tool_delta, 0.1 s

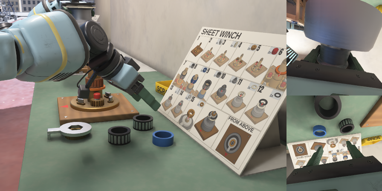R 8 212 700, 61 71 36, -51 0 86, 76. L -245 11 1212, 47 21 -86, 88 1 48, 81. Base. Camera 1110, 0 27 96, 100 -1 0

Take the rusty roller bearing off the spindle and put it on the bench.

R504550480496500496500 L497499499500499500490 B500500500
